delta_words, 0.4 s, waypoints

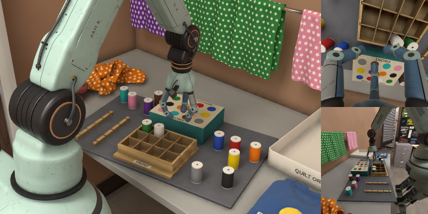R 60 692 1152, 0 100 0, -66 0 75, 44, tips 0 -30 146, 26 15 146, -26 15 147. Base. Camera 1603, 0 50 86, 100 0 0

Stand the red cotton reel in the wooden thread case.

R right 160 down 21 near 42 tipaway 0 close 1t500500500i500500500m501499500
